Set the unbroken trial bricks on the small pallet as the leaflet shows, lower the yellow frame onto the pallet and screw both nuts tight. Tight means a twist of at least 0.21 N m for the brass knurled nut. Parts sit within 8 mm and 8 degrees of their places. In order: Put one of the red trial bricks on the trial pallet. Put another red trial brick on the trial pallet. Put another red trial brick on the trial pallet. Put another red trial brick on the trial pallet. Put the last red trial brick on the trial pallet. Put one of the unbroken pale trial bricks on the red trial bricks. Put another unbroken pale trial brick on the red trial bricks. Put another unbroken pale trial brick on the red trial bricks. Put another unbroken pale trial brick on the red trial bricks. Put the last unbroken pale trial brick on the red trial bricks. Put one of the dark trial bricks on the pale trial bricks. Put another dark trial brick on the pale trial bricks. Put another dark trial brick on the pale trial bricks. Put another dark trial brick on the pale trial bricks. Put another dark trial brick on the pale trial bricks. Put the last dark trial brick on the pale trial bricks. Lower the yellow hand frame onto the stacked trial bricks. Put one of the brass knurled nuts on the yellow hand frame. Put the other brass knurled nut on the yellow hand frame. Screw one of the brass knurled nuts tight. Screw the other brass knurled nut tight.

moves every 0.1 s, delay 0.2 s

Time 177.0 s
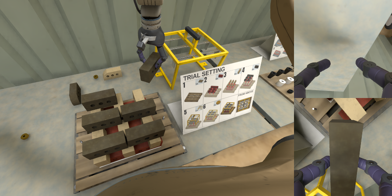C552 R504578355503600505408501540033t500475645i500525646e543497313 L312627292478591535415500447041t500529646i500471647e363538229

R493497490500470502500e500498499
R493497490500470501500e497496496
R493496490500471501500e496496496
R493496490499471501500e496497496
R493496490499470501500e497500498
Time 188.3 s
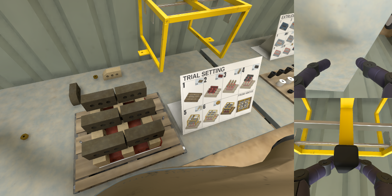C552 R536522398476564573405501468015t500485645i500516646e589491308 L312627292478591535415500447041t500529646i500471647e362538229

R465480458e477478485
R466479458e475476482
R467478459e474475478
R466479458e472478478
R467480458e470482480
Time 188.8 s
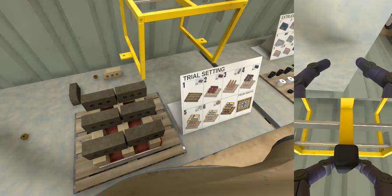C552 R518513378476564573405500468015t500485645i500516646e581480301 L312627292478591535415500447041t500529646i500471647e362538229

R467480459e469483477
R468482460e469484474
R469486461e470487476
R471492462e472492481
R474501466e475496487
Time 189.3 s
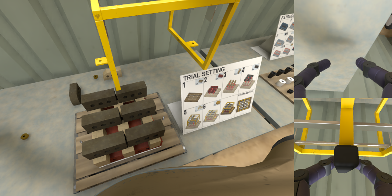C552 R500504358476564573405501468015t500485645i500516646e567470289 L312628292478591535415500447041t500529646i500471647e363538229

R477508470e478498490
R481513475e482498489
R485516479e485499490
R489518483e487501495
R493519487e489503501
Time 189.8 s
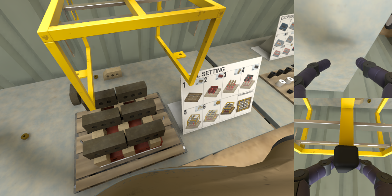C552 R486507342476564573405501468015t500485645i500516646e556467282 L312628292478591535415500447041t500529646i500471647e363538230

R497518491e492503505
R499516494e493503506
R501510496e495503505
R502506497e496502503
R503501498e497501501
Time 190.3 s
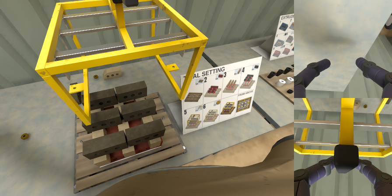C552 R482518337476564573405500468015t500485645i500516646e553468282 L312628292478591535415500447041t500529646i500471647e363538230

Re497501501
hold
hold
hold
hold
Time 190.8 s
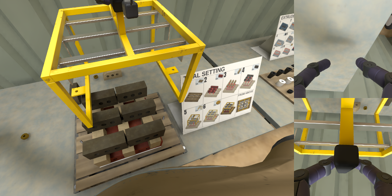C552 R482521337476564573405500468015t500485645i500516646e552469283 L312628292478591535415500447041t500529646i500471647e363538230

R503496498
R504495498
hold
hold
hold
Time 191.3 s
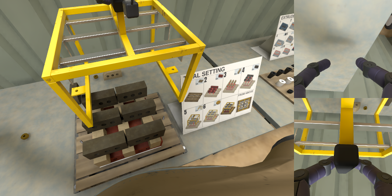C552 R482521337476564573405500468015t500485645i500516646e553469283 L312628292478591535415500447041t500529646i500471647e363538230

hold
R501496499 B499501499
R500496501 B498502496
R498496502500499501500 B496503493
R497496503500498501500 B494503490
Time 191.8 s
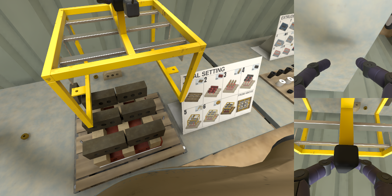C552 R482520337476564573405500468015t500485645i500516646e552468283 L312628292478591535415500447041t500529646i500471647e363538230

R495496505501497500500 B492505487
R494496506501497500500 B491506485
R492496507500496500500 B489507482
R491496508500496500500 B488508480
R490496509500496501500 B488509479
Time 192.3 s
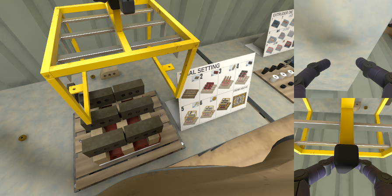C552 R479521340473564572406500465015t500485645i500516646e551470284 L312627292478591535415500447041t500529646i500471647e362538229

R489496509501496501500 B487509478
R488496509501495501500 B486509477
R489495509501495500500 B486509476
R489495508500495500500 B486509477
R488496509500495500500 B486509477
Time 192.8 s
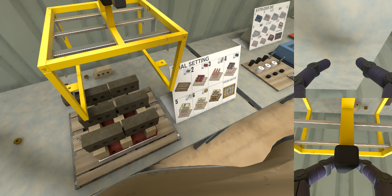C552 R472521346468564570409500458015t500485645i500516646e549472288 L312628292478591535415500447041t500529646i500471647e363538229

R488496509500495501500e490506504 B487509477
R489496508501496501500e490505503 B487509478
R490496506501496501500e490505503 B488508480
R491495505501496501500e490506504 B489508482
R493496504500497501500e491506504 B491506485
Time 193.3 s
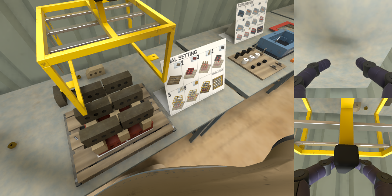C552 R465521351463565567413500451015t500485645i500516646e545475291 L312628292478591535415500447041t500529646i500471647e363538229

R494496504500498500500e491505503 B492505487
R496496503500498500500e492504502 B494504489
R498495501e494504501 B495503492
R500496499501499501500e495503500 B497502495
Re496501499
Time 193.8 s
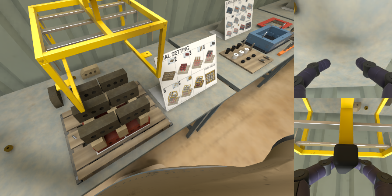C552 R460521355459565565415500447015t500485645i500516646e542477293 L313628292478591535415500447041t500529646i500471647e363538230

hold
R503496499500500500500
R503496498
hold
hold
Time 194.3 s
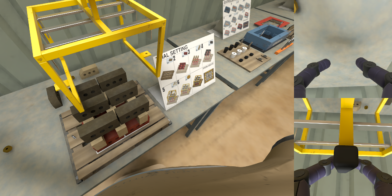C552 R459521355459564565416500446015t500485645i500516646e542477292 L312628292478591535415500447041t500529646i500471647e363538229

hold
hold
R501496496
R499497494
R497497489
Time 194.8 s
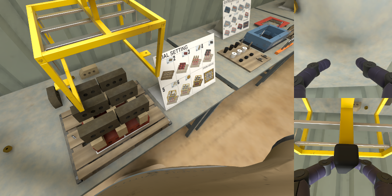C552 R459521355459564565416500446015t500485645i500516646e541477292 L312628292478591535415500447041t500529646i500471647e363538229

R496497485
R495497479
R496498475
R499499470
R501499467
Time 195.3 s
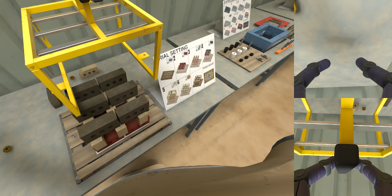C552 R456521349459564565416500446015t500485645i500516646e539477290 L312628292478591535415500447041t500529646i500471647e363538229

R504499466
R505499466
R508500470
R509499474e503495491
R511498479e505495493
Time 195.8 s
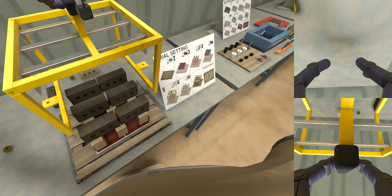C552 R456523334459564565416500446015t500485645i500516646e540474285 L313628292478591535415500447041t500529646i500471647e363538229

R511498483e504496495
R509498489e503497497
R507497493e501499498
Re500500499
hold
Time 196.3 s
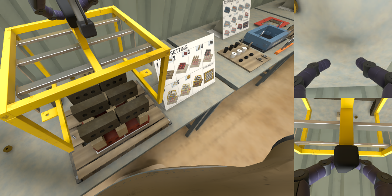C552 R459524325459564565416500446015t500485645i500516646e543471282 L312628292478591535415500447041t500529646i500471647e363538230

hold
R502498498500499500500
R503502498
R503507498
R502512498500500501500
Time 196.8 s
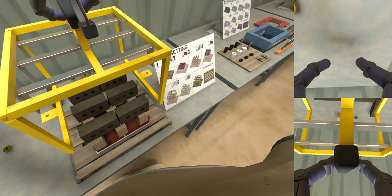C552 R460524325458564564416500446015t500485645i500516646e543471282 L312628292478591535415500447041t500529646i500471647e363538230

R502518498500499501500
R502522498e493507508
R503528498e490508508
R502531498e488510509
R503535498e486512511
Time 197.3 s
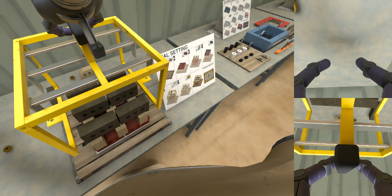C552 R460533325457564564417500444015t500485645i500516646e542473286 L312628292478591535415500447041t500529646i500471647e363538230

R503534498e485513510
R503533498e485514509
R502528498e486513508
R502522498e488511506
R503518498e490510505
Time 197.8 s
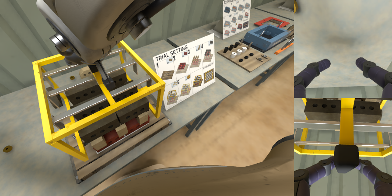C552 R460552325457564564417500444015t500485645i500516646e535479291 L313628292478591535415500447041t500529646i500471647e363538230

R503513498e492508504
R503508498e494506503
R502503498e496504501
R502500498e498502501
Re499501501
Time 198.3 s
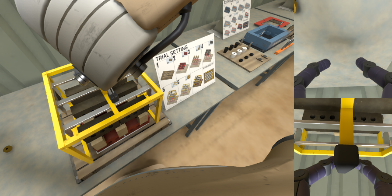C552 R460563325457564564417500444015t500485645i500516646e530484293 L313628292478591535415500447041t500529646i500471647e363538230

R503496498
hold
hold
hold
R502496498e500505506
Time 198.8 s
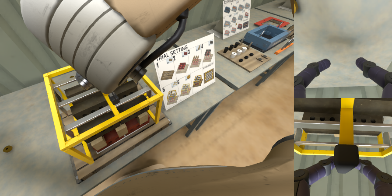C552 R460564324457564563417500444015t500485645i500516646e530484293 L313628292478591535415500447041t500529646i500471647e363538230

Re501510513
hold
R503497499e500508509
Re499506506
R502497498
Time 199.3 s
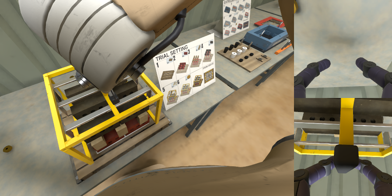C552 R460564324457564563417499444015t500485645i500516646e530487296 L313627292478591535415500447041t500529646i500471647e363538229

R502497498
hold
hold
R502497498
R503498498
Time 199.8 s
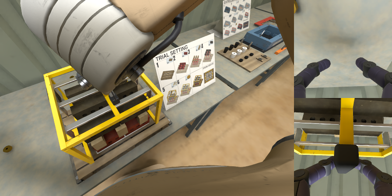C552 R460564325457564564417500444015t500485645i500516646e530488298 L313627292478591535415500447041t500529646i500471647e363538230

R503499498
R502500498
R502500498e498509508
R502500498
R503500499
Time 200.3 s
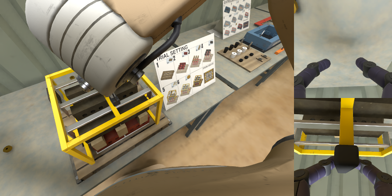C552 R460566324457564563417500444015t500485645i500516646e529489298 L313627292478591535415500447041t500529646i500471647e363538230

R503501499e498509507
R502501498e498510507
R502501498e498507504
Re498502501
hold
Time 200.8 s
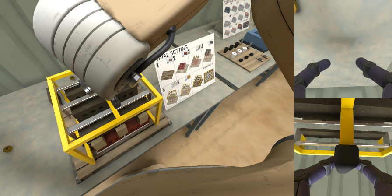C552 R460568325457564563417500444015t500485645i500516646e528494302 L313627292478591535415500447041t500529646i500471647e363538230

hold
hold
hold
Re501507506
Re500513510
R503498498
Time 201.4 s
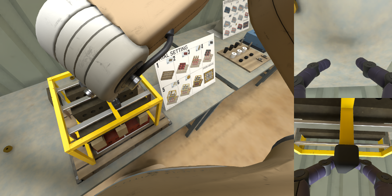C552 R460569325457564563417500444015t500485645i500516646e528494302 L313628292478591535415500447041t500529646i500471647e363538230

R502503498
R502507498
R502508498e496504500
R502507499t500519491i500470485e497501498
R502503499t500505498i500492497e499499498
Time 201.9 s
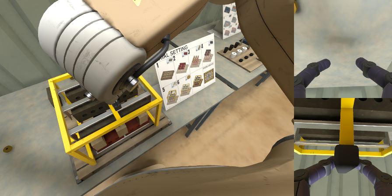C552 R460571324457564563417500444015t500485645i500516646e527499305 L313628292478591535415500447041t500529646i500471647e363538230

Rt500499500i500501500
Rt500497500i500503500
Rt500494500i500506500
Rt500491500i500508500
hold
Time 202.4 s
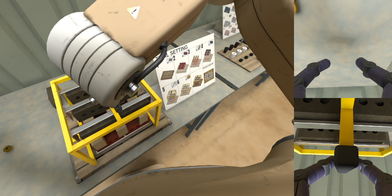C552 R460573325457564564417499444020t500482645i500519646e526499304 L312627292478591535415500447041t500529646i500471647e363538230

Ri500503500
Ri500501500
hold
Rt500500501
hold
R502496499
R502489499
R502480499e507483493
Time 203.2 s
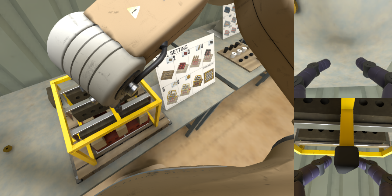C552 R460573325457564563417499444036t500473646i500526646e526499304 L312627292478591535415500447041t500529646i500471647e363538230

R501469498e511471485
R501464498t500497500i500503500e514468481
R502467498e513477487
R502477499e509488494
R502488500e504496499
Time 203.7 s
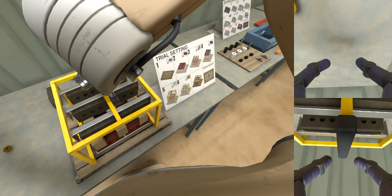C552 R460563325457564564417500444037t500473646i500527646e530489299 L312628292478591535415500447041t500529646i500471647e363538230

Re501499500
hold
hold
B500501499
B500503492
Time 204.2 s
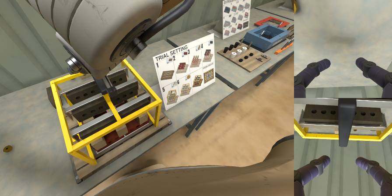C552 R460557325457564563417499444042t500470646i500529646e533485297 L312628292478591535415500447041t500529646i500471647e363538230

B499506482
B498511470
B498515459
B499519447
B499523437
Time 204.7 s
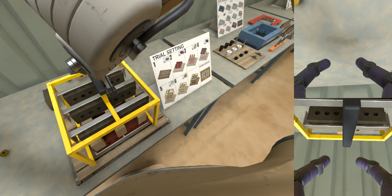C552 R460557325457564563417499444042t500470646i500529646e532485297 L312627292478591535415500447041t500529646i500471647e362538230

B498526430
B498527425
B498529419
B498531417
B498531417
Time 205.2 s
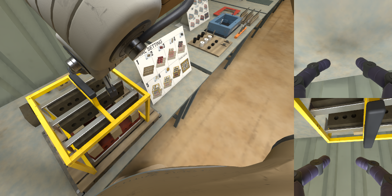C552 R460557325457564563417500444042t500470646i500529646e533485297 L312628292478591535415500447041t500529646i500471647e363538230

B498530418
B498529421
B498527425
B498524433
B498521442
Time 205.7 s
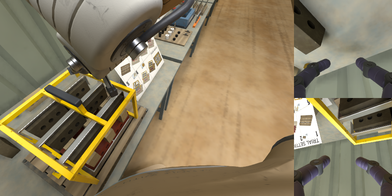C552 R460557325457564563417499444042t500470646i500529646e533485297 L313628292478591535415500447041t500529646i500471647e363538230

B498518451
B499514462
B499510473
B499505486
hold
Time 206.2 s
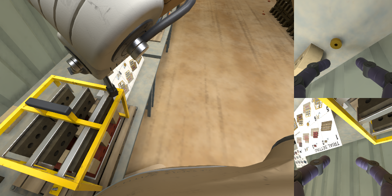C552 R460557325457564563417499444042t500470646i500529646e533485298 L313628292478591535415500447041t500529646i500471647e363538230

hold
hold
hold
L501499499
L502505499
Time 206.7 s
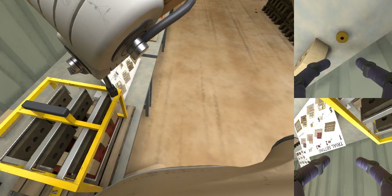C552 R460557325457564564417499444042t500470646i500529646e533485297 L312627292478591535415500447041t500529646i500471647e363538230

L502512500
L502516500
L501514501
L501508500
hold
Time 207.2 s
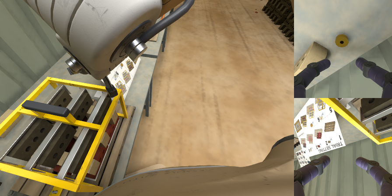C552 R460557325457564564417500444042t500470646i500529646e533485297 L312632293478591535415500447041t500529646i500471647e364541232

hold
hold
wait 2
L502497500
hold
hold
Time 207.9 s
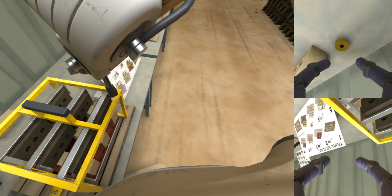C552 R460557325457564564417500444042t500470646i500529646e533485297 L312635293478591535415500447041t500529646i500471647e364543233

L502497499
hold
L502498499
L502505500
L502512502
L502520501
L502524500
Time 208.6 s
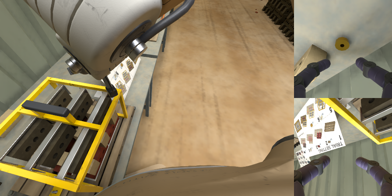C552 R460557325457564564417500444042t500470646i500529646e533485297 L312636294478591535415500447041t500529646i500471647e364544234

L502520498
L502512498t500494500i500506500
L502505499t500488500i500512500
L502501499t500488500i500512500
Lt500494498i500510497
